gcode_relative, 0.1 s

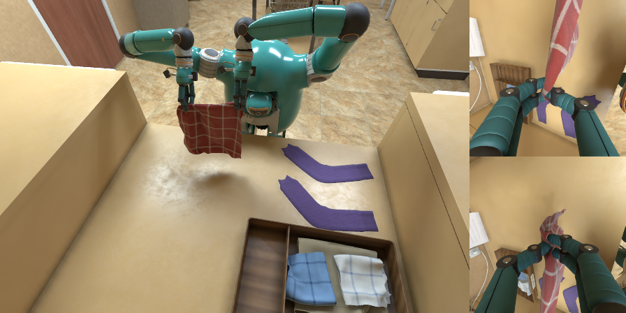R 337 -246 297, 42 0 -91, -91 -1 -42, 0, tips 0 -5 142, 12 8 145, -12 7 145. L 343 -31 337, 43 0 -90, -90 0 -43, 0, tips 0 0 142, 12 -6 146, -12 -3 145. Base. Camera 1010 120 878, -62 -17 -77, -22 98 -5

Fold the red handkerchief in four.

G4 P0
